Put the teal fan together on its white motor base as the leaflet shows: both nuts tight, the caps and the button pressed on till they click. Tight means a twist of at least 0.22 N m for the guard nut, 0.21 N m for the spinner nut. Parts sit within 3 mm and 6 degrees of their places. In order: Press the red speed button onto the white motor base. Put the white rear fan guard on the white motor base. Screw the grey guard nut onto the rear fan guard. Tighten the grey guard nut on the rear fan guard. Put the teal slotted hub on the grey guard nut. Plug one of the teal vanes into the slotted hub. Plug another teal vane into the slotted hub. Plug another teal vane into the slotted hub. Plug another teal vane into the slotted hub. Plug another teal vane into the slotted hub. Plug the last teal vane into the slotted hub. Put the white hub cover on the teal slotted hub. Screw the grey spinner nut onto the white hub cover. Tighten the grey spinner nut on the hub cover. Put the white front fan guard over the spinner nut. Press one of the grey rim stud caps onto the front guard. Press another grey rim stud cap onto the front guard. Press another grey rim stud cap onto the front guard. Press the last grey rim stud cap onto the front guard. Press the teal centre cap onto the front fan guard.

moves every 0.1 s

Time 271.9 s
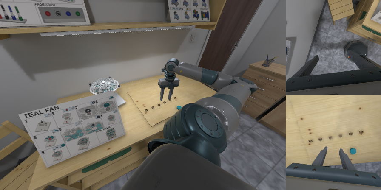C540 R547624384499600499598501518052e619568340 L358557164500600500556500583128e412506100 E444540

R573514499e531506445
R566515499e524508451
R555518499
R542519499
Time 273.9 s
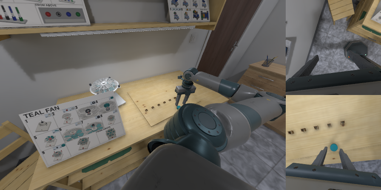C540 R575638383500600500598500518052e629572318 L358557164500600500556500583128e411506101 E444540

R502518500
R501521500
R501520500
R500517500
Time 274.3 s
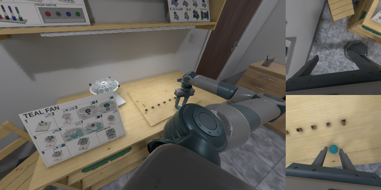C540 R576645384500600500598500518052e629574318 L358557164500600500556500583128e411506101 E444540

R500512500
R500507500
R501504500
R501502499500500500460
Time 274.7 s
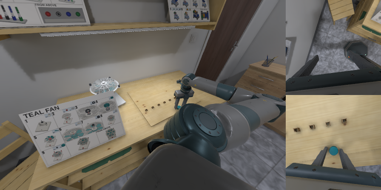C540 R576648384500600500598500518052e629575318 L358557164500600500556500583128e411506101 E444540

R501500499500500500460
R500499499500500500460
R500499500501500500490
R500498500501500500490
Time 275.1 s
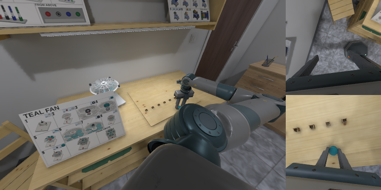C540 R576648384500600500598500518037e629575318 L358557164500600500556500583128e411506101 E444540

R500493500500500500490e500501500
R499486500e500499501
R494476500e499496505
R487468502e497493511
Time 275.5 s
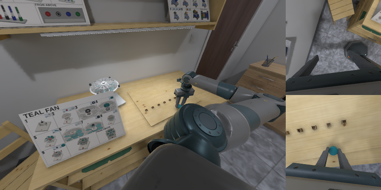C540 R575643384500600500598500518037e629574318 L358557164500600500556500583128e411506101 E444540

R473464505e492490524
R458465508e485490537
R444470512e477488550
R434475513e470488557
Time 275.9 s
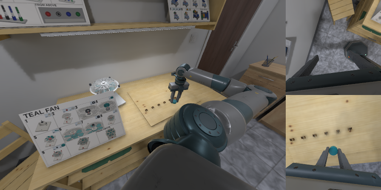C540 R560631387500600500598500518037e625571329 L358557165500600500556500583128e411506101 E444540

R429478514500500500500e464486561
R427479514e459485561
R426479514e455480560
R427479514e451480557
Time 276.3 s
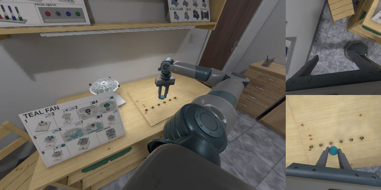C540 R536625392501600500598499518037e612566349 L358557164500600500556500583128e412506100 E444540

R427480514
R427480514
R427480514
R427480514
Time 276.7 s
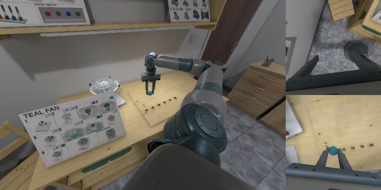C540 R512618397501600500598499518037e594558367 L358557164500600500556500583128e412506100 E444540

R427480514
R426480514
R426479514
R426479514e429475525
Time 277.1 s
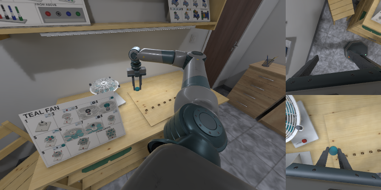C540 R487612402501600499598500518037e571550379 L358557164500600500556500583128e412506100 E444540

R427480514e429475520
R427480514
R427480514
R427482514
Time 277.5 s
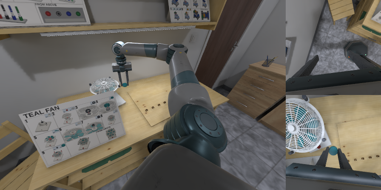C540 R465606406501600499598500518037e547542385 L359557164500600500556500583128e412506100 E444540

R426483514
R426484515
R430486514e423487493
R435488513
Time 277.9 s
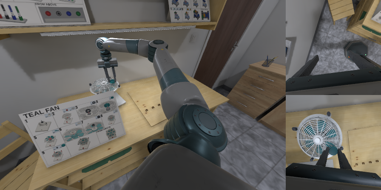C540 R438601411501600499598499518037e521537385 L359557164500600500556500583128e413506100 E444540

R445490511
R456492509
R468496507
R479500505
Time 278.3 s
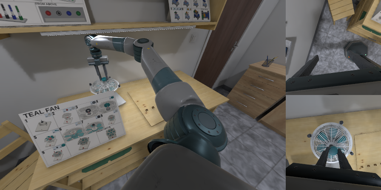C540 R424598414500600499598500518037e503535381 L359557164500600500556500583128e413506100 E444540

R489503503
R496504502
R499503501
R501502500
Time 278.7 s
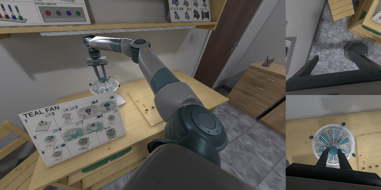C540 R421600415500600500598500518037e499536380 L359557164500600500556500583128e413506100 E444540

hold
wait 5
R502499499
hold
R502499500
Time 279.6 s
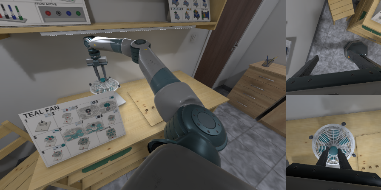C540 R421600415500600500598500518037e499536381 L359557164500600500556500583128e413506100 E444540

R502499500
hold
hold
R501501499
R501502499
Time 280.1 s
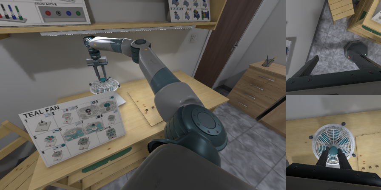C540 R421600415500600500598500518037e499536381 L359557164500600500556500583128e413506100 E444540

R501505500
R502507500
R502509500
R502510500
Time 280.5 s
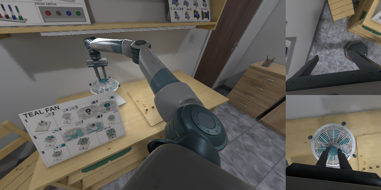C540 R421602415500600500598500518037e499537381 L359557164500600500556500583128e413506100 E444540

R501510500
R501510500
R501509499
R501506499
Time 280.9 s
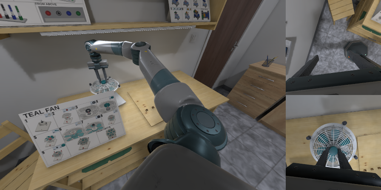C540 R421606415500600500598500518037e499539381 L359557164500600500556500583128e413506100 E444540

R501506499
R501506499
R502506499500500500500
hold
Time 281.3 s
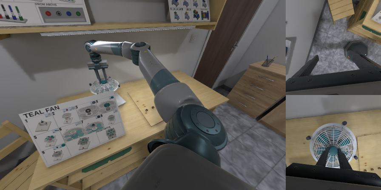C540 R421606416500600500598500518037e499539381 L359557164500600500556500583128e412506100 E444540

hold
R502503499
R502499499
R502498499
R502496499
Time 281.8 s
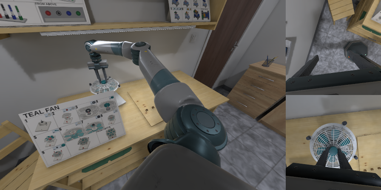C540 R421606415500600500598500518037e499539381 L359557164500600500556500583128e413506100 E444540

hold
hold
R501496499500500500510
R501496499500500500509
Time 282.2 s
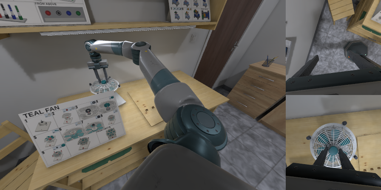C540 R421605415500600500598500518047e500539381 L359557164500600500556500583128e413506100 E444540

R501497499
R501494500
R502488500
R508481499
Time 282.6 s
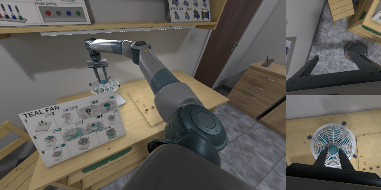C540 R421603415500600500598500518046e499538381 L359557164500600500556500583128e413506100 E444540

R517479497500500500534
R535484494
R552491492
R569497490
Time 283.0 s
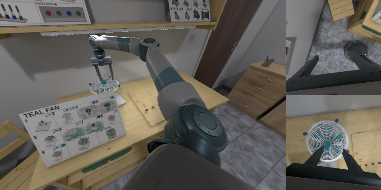C540 R433598413500600501598500518080e510535383 L359557164500600500556500583128e413506100 E444540

R579501488
R584502486e584506505
R584503485
R577503486
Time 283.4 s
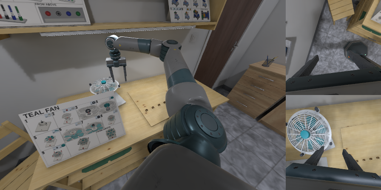C540 R456599410500600501598500518080e538538386 L359557164500600500556500583128e412506100 E444540

R567503488
R553502490
R541501493
R528501495
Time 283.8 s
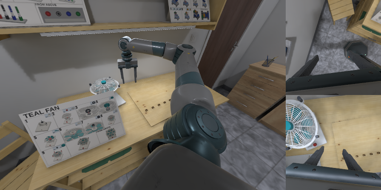C540 R477600406500600500598500518080e557542383 L359557164500600500556500583128e412506100 E444540

R518500497
R510500498
hold
hold
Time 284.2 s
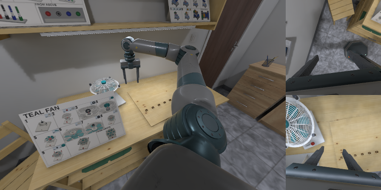C540 R480600406500600500598500518080e561543382 L359557164500600500556500583128e412506100 E444540

hold
R501499499
hold
R501499499
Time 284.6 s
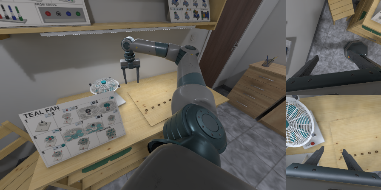C540 R480600406500600500598500518080e561543382 L359557164500600500556500583128e412506100 E444540

hold
hold
hold
hold
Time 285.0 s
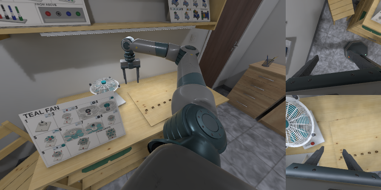C540 R480600406500600500598500518080e561543382 L359557164500600500556500583128e412506100 E444540

done
